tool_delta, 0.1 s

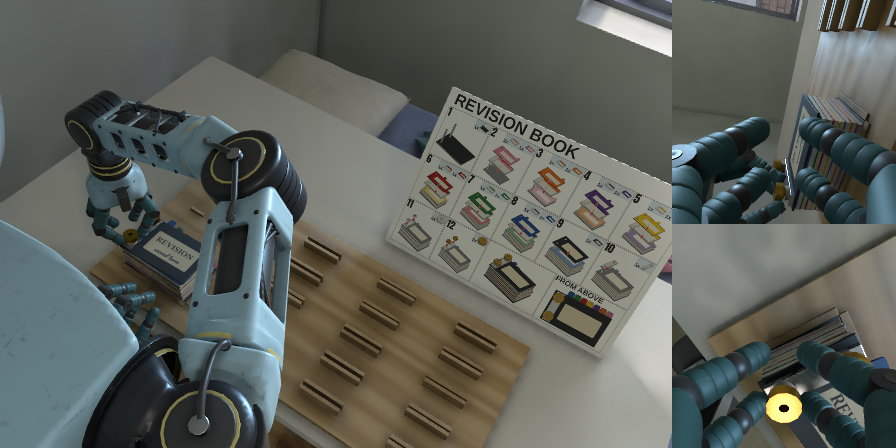R -265 809 645, 0 100 0, 87 0 49, 15, tips 19 -16 131, 19 16 131, -19 17 132, -19 -18 132. L -211 792 491, 53 10 85, 10 98 -18, 17, tips 19 17 131, 19 -16 131, -19 -16 131, -19 16 131. Base. Camera 897, 7 77 64, 100 -9 0

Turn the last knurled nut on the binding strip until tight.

R501500500500500504501t500500500i500500500m500492497r500507497 L500500500500500500501t500500500i500500500m500500500r500500500 B500500500
